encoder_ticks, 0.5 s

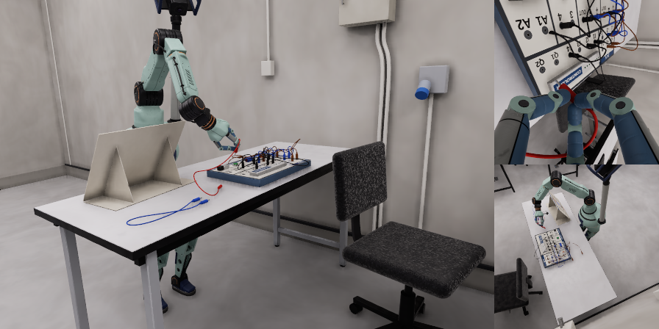R joints 20 43 93 60 65 -109, 531 1 919, 15 75 -64, 61 44 66, 5, tips 0 -17 147, 7 2 142, -7 2 142. Torso joints 278. Base. Camera 1478 -1069 1174, -62 75 -23, 77 63 -3
2274,2537,3104,2732,2789,812,5,0,-17,147,7,2,142,-7,2,142,278,0,0,2048

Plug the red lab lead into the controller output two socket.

2242,2601,3075,2761,2806,446,0,0,-18,146,-2,1,138,2,0,137,278,0,0,2048
